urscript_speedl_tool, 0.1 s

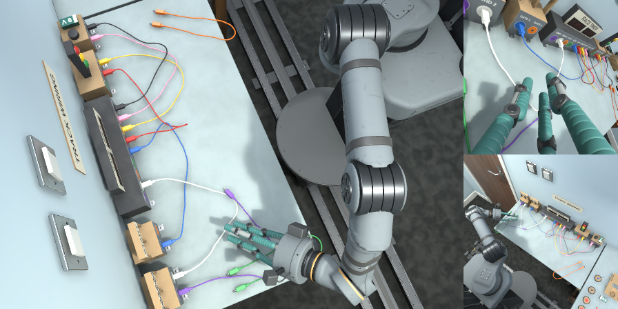R 7 991 81, -79 48 37, -44 -87 21, 26. Base. Camera 1078, 0 96 26, 100 0 0

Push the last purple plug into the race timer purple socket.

speedl(in_tool([-0.129, -0.035, 0.013, -0.05, -0.61, 0.33]), a=5)
rq_move(203)
set_base([0.000, 0.000, 0.00])
